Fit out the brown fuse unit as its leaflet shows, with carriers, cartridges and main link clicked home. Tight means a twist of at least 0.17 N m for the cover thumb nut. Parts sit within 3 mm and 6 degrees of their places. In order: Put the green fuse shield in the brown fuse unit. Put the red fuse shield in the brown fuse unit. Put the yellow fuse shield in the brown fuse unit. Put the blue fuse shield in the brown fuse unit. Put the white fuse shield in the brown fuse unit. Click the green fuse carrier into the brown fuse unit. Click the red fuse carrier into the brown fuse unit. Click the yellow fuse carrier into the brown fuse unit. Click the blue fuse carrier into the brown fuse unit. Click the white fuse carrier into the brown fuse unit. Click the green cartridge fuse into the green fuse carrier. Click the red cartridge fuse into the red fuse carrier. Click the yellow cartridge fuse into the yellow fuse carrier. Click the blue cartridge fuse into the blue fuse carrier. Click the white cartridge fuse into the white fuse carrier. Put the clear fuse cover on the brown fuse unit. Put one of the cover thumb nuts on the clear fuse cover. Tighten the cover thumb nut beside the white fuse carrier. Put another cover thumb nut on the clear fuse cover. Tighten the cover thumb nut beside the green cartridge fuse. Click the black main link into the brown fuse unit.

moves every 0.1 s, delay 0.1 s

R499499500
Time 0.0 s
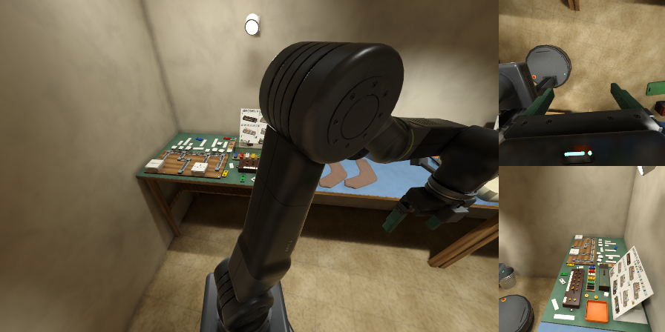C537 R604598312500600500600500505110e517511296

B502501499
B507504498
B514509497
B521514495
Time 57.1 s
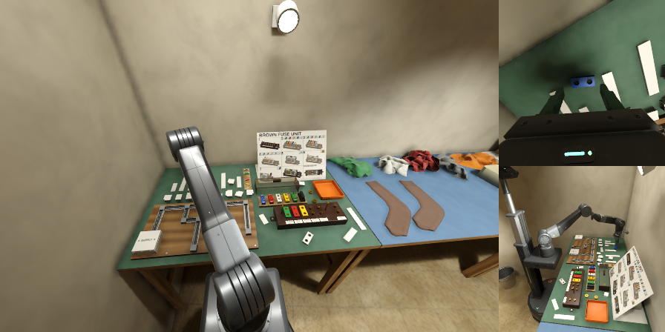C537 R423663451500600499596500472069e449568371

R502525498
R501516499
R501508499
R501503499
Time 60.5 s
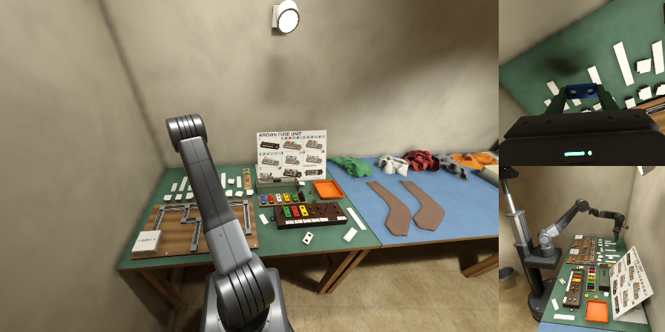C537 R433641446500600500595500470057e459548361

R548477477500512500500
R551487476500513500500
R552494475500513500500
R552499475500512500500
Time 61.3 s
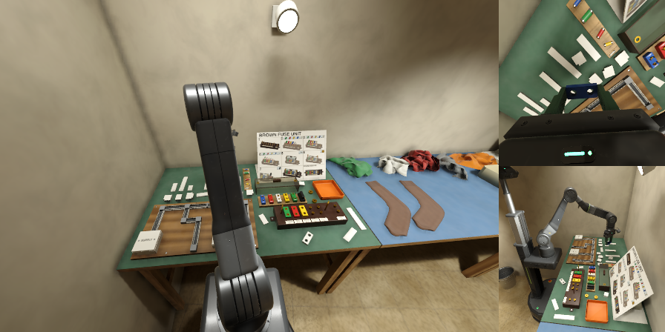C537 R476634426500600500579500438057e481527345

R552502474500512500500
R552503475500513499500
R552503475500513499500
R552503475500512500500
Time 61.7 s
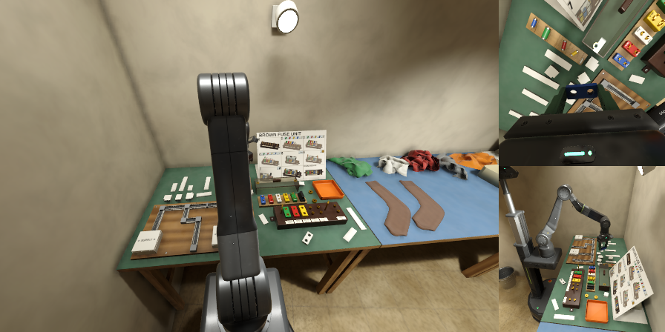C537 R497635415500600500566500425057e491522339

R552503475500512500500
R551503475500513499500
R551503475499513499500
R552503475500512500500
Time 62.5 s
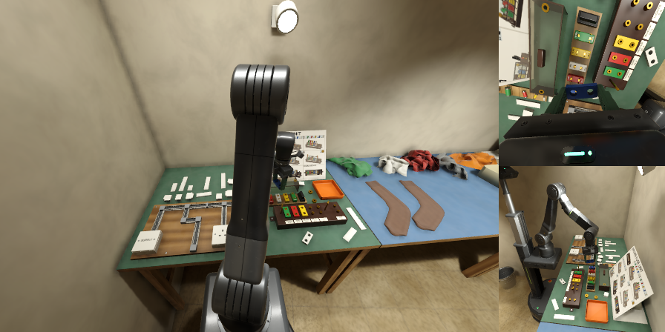C537 R542639394499600500534500406057e509519332

R551503475500512499500
R551505475499513500500
R549509476499512500500
R543522479500510499500
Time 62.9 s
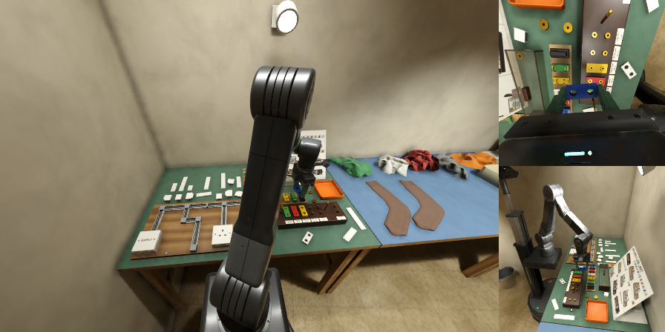C537 R563641383499600500516500401057e520521331

R533533483500507499500
R519537490
R507534496
R500522498
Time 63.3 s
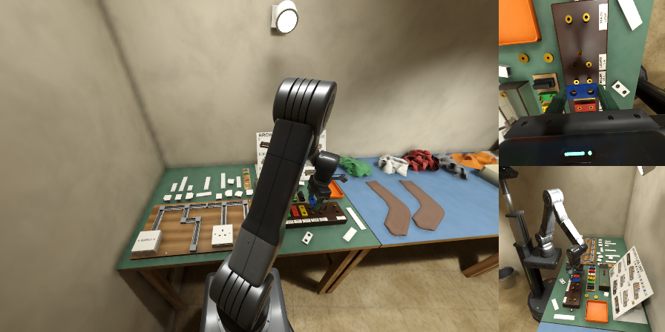C537 R575655377499600500508500400057e529528338

R499510499
hold
hold
R499499499
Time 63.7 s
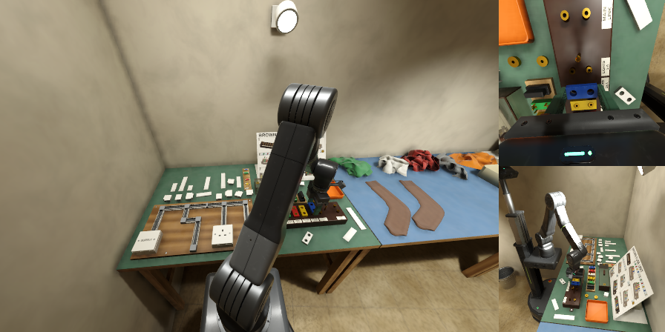C537 R576659377500600500508500400057e530529339

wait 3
R498499499
R497499499
hold
hold
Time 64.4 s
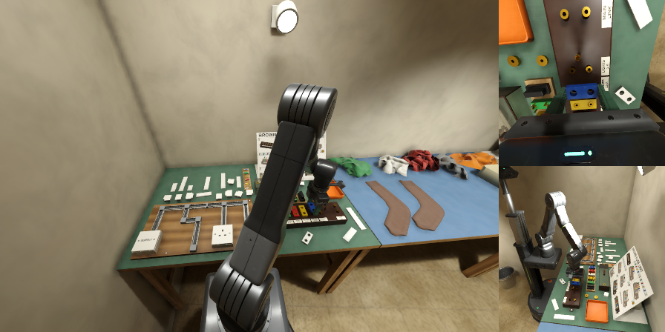C537 R575659377500600500508500400057e530529339

hold
R498501499
R498504499
R498505500
R499506500
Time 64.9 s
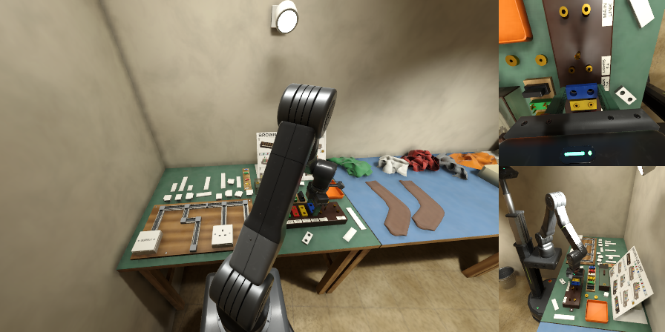C537 R575661377500600500508500400057e530530340

R499506499
R499508500
R499506500
R499502500
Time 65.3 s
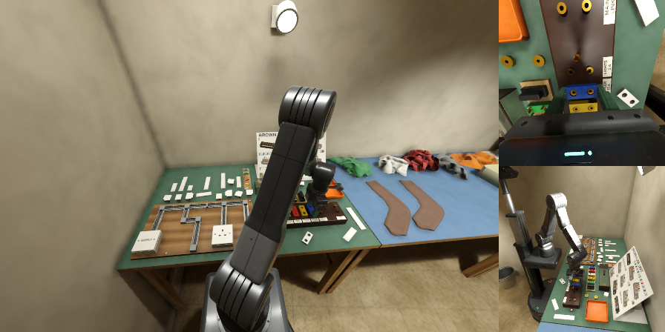C537 R575663377500600500508500400057e531531341

R499501500
hold
hold
R499499500
hold
hold
hold
R499499499
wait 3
R499499499500500500510
R499499499500500500509
hold
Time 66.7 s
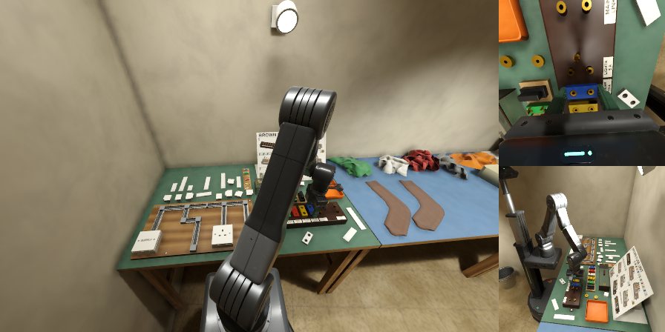C537 R575664377500600500508500400057e532531341

hold
hold
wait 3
R499490500
R498480498500501500503
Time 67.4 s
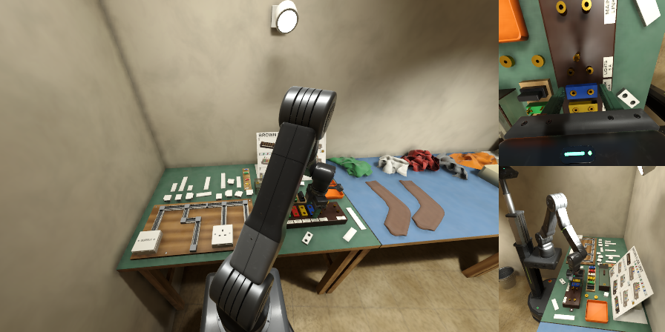C537 R575662377500600500508500400066e531530341

R495469488501507500500
R491466476501515499500
R487474463500526500500
R483488456499536500500
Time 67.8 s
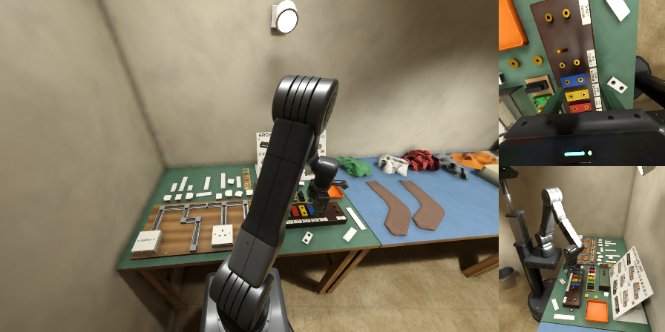C537 R571650368500600501486501401069e525522329

R482498453500542500500
R483504454500540500500
R487517465500527500500
R491528478499513500500
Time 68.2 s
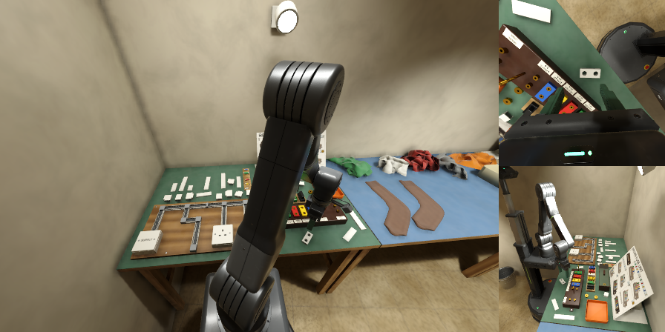C537 R565653350500600501437501422069e521517321

R496528490
R499520497
R499511500
R499505500
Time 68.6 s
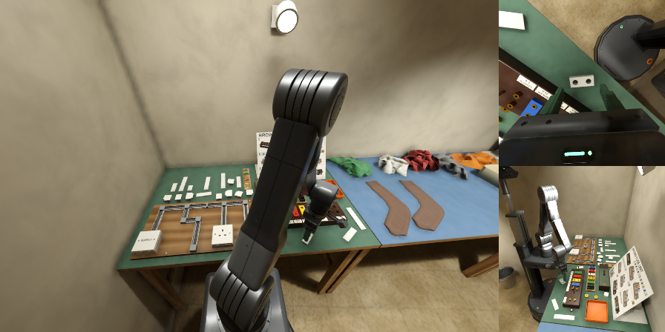C537 R564662347500600500435500424069e526521327

hold
R499500499
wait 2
R499506500
R500513500
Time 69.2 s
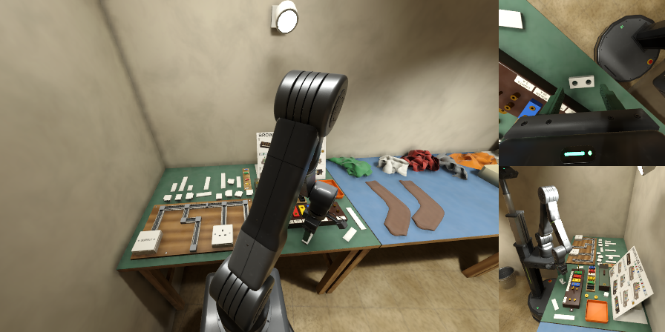C537 R564663348500600500435500424069e527522328

R500519500
R500521499
R499518499
R499511499
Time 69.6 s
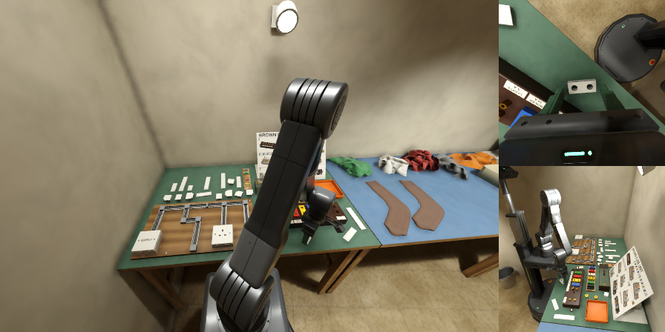C537 R564671347500600500435500424069e532527334

R499505500
R500502500
hold
hold
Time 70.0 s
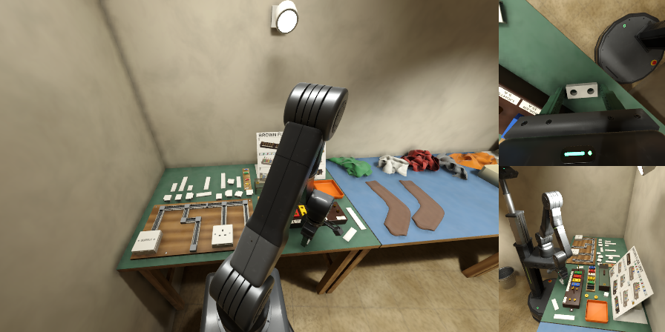C537 R564673348500600500435500424069e533528336

R499499499501500500483
hold
hold
R499500500
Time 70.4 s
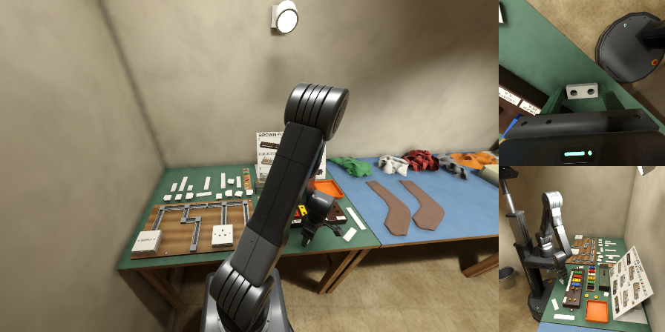C537 R564673347500600500435500424069e533528335

hold
hold
hold
R499500499500500500493
R499500499500500500504
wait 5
R499491500
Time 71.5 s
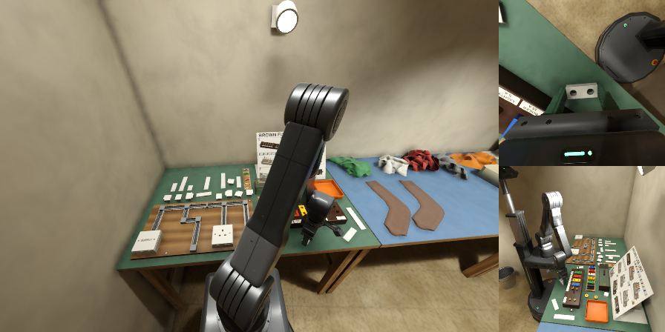C537 R564673347500600500435500424057e533528335

R499480500
R500464500
R501453501
R504448506
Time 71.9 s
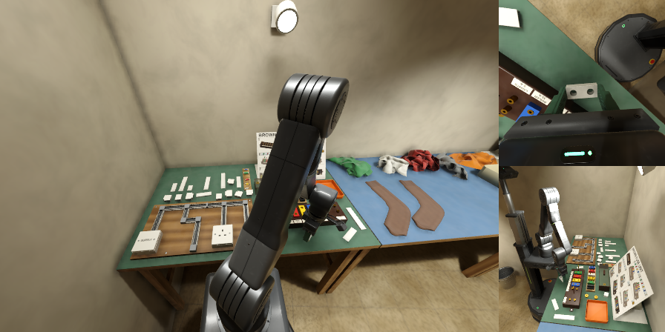C537 R564660348500600501435501424057e525520325

R509450514499498500500
R516459525499487500500
R521469533500474500500
R524482537500468500500
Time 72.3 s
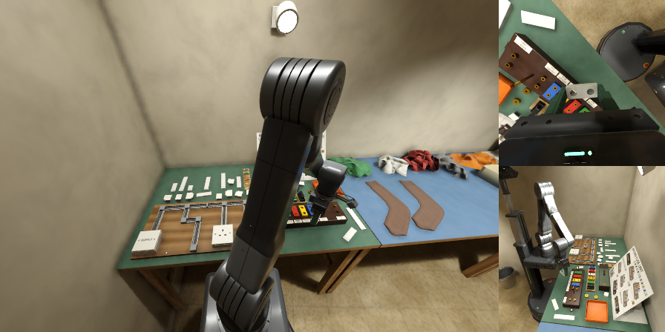C537 R571642357500600500451500413057e520516319

R524493537500467500500
R523501534500469500500
R520508530501472500500
R516522525501479500500
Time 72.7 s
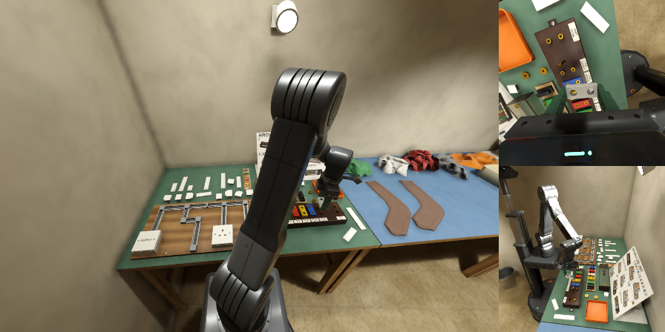C537 R581642372499600500494500400057e527522328

R513535520501486499500
R508538512500493499500
R502532504
R499519499
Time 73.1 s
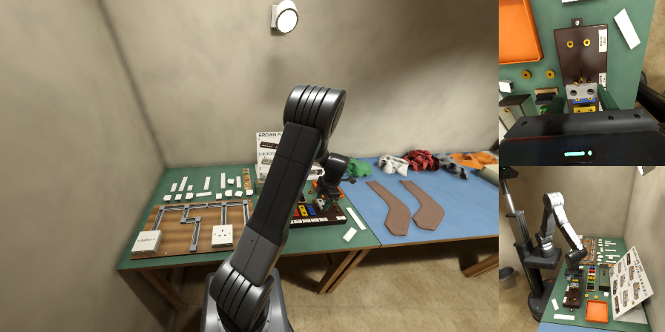C537 R585657378500600500507500400057e534531338

R499508498
R499502499
hold
hold
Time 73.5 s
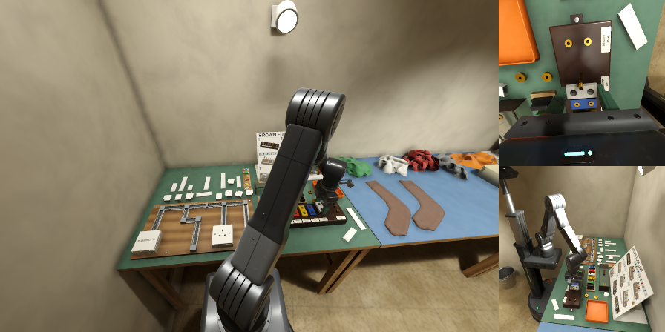C537 R585659378500600500507500400057e535532340

hold
R499501499
R499503499
R499505499
R499506499
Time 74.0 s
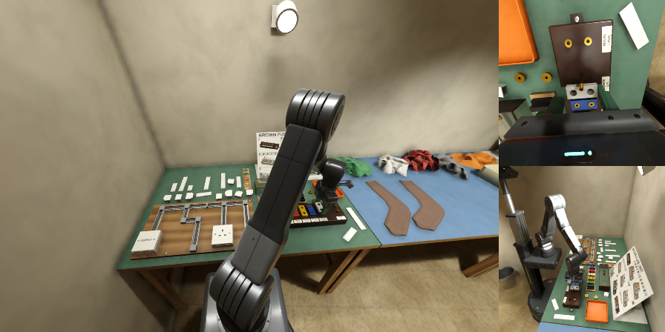C537 R585660378500600500507500400057e536532340

R499506499
R499509499
R499510499
R499511499
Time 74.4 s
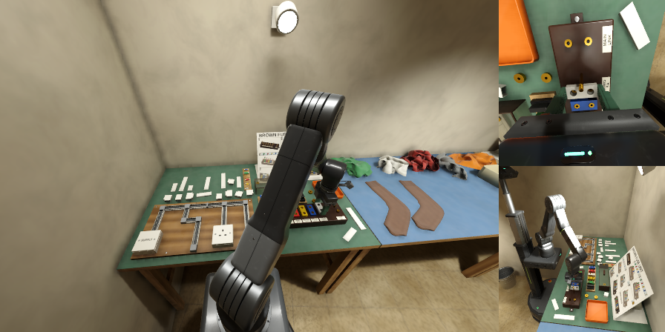C537 R585661378501600500507500400057e536532341

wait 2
R499505499
R499500499
R499498499
hold
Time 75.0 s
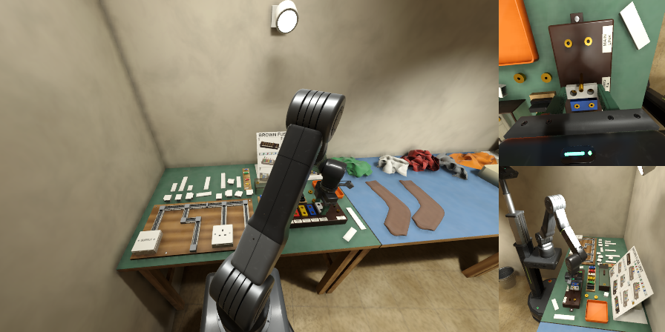C537 R585660378500600500507500400057e536532340

hold
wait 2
R499500499
R499502499
R499503499
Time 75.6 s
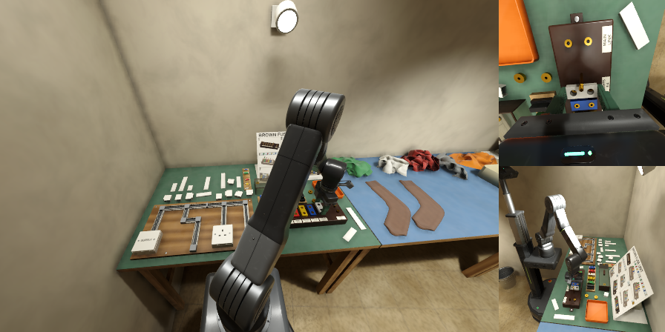C537 R585660378500600500507500400057e536532340

R499503499
hold
hold
R499501500
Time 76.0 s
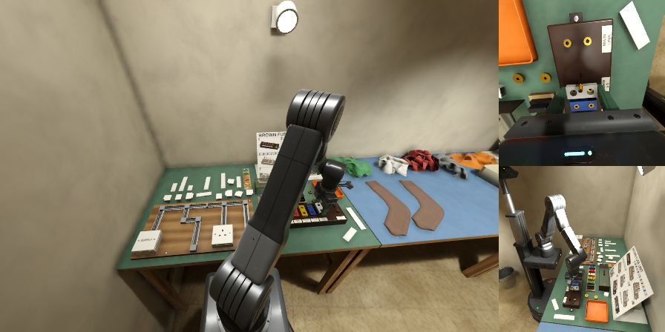C537 R585661377500600500507500400057e536533341

R499501500
R499502499
R499502499
R499502499
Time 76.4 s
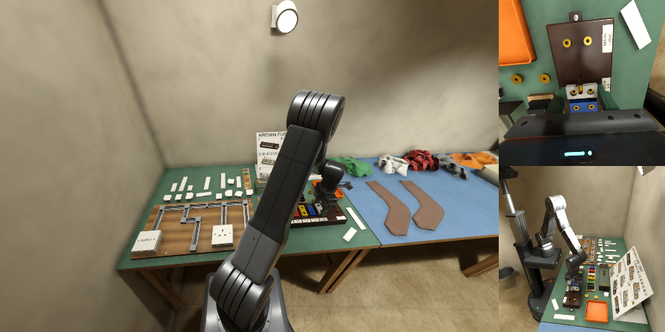C537 R585662377500600500507500400057e536533341

R499503499
R499503499
R499503499
R499503499
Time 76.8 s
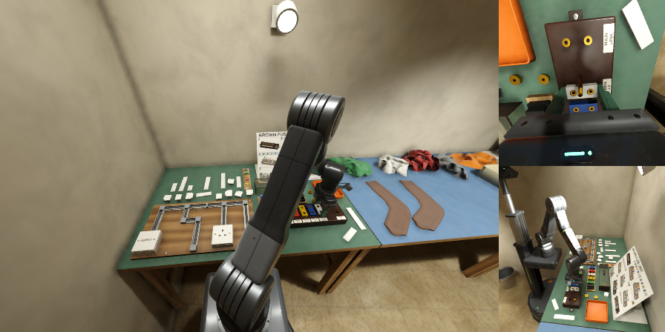C537 R585663377500600500507500400057e537534342

R499504499
hold
R499504499500500500500
R499503499500500501500
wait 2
